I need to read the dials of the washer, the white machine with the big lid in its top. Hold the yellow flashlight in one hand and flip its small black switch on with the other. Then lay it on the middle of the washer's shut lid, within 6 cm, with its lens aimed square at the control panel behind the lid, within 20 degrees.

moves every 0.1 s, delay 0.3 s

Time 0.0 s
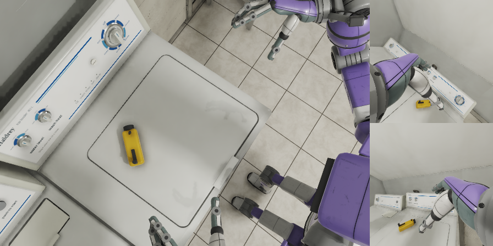C579 R544641328438560449422462550096t515488623i521606624m504606625r487607622e631687340 L504624232470544585595509529096t515512623i521394624m504394625r487393622e515648144

hold
R496504498500499500500t500506501i500494501m500494500r500494500 L496507503499500500500
R489509496501498500500t500511501i500489501m500488500r500488500 L490518508497500499500
R481516493502497500500t500511501i500488501m500488500r500488500 L483531514494500499500
R475520491503496500500t500512500i500488500m500488500r500488500 L478541518493499498500
R472523489503496500500t500512500i500489500m500488500r500488500 L476548520492499498500
R471524489503496500500t500512500i500489500m500488500r500488500 L475548521492500498500
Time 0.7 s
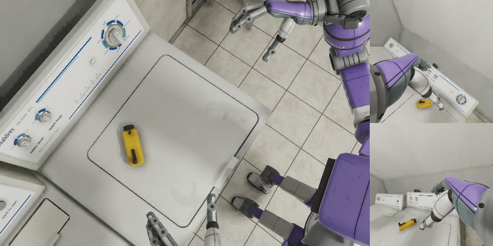C579 R543643327439560449422462549092t515493624i521599625m504601625r488601622e630688339 L502627234470546584595510529096t515512623i521394624m504394625r487393622e514649144

R471524488503495500500t500513500i500489500m500488500r500488500 L475549521491500498500e492512509
R471523488503495500500t500511500i500488500m500488500r500488500 L474549520491499498500e492510511
R471524489504496500500t500510500i500488500m500488500r500488500 L475549520491499498500
R472525489504496499500t500509500i500494500m500495500r500495500 L475549520492499498500
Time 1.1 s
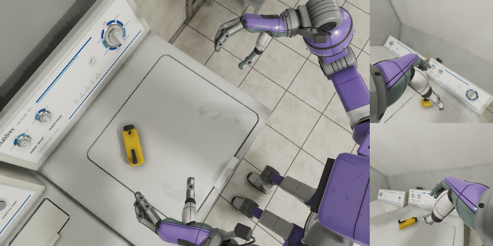C579 R532652323442563448419460543062t515508624i521585626m504585625r488585622e624693338 L493646241471555578595510529096t515512623i521394624m504394625r487393622e511655147

R472524489503495500500t500502500i500495500m500495500r500496500 L475548520492499498500
R472525489503495500500t500503500r500498500 L474549519491500498500
R471525490503495500500t500502499i500497499 L474549519491500498500e491513519
R472523490503496500500t501512497i500493498m500496499 L474547519492499498500e492509521
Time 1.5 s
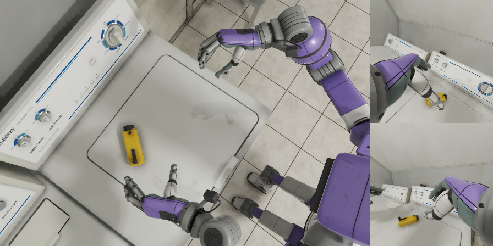C579 R519662318446566448416459534035t515522624i521571626m504572625r488572622e616697335 L481668250472566569595511528096t515512623i521394624m504394625r487393622e507660152

R472524489503496500500t500502500i500499500m500499500 L474549519491499498500
R472524489504496500500t500507499i500496499m500498499 L474548519491499498500
R474525491503496500500t499495501i500504501m500502500 L476547517491499498500
R478520492503496500500t500497501 L479539515493499499500
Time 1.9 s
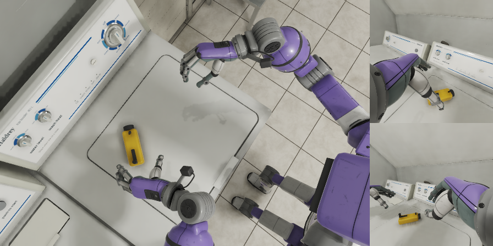C579 R508672313450568447413457526024t516528623i521566624m504568625r488570622e608701331 L470688258474575560596511527096t515512623i521394624m504394625r487393622e503665160

R484515494502497500500t500495501 L484529511495500499500e497507516
R488511494 L489521508496500499500
R493505497501499500500 L493511504
R497502499
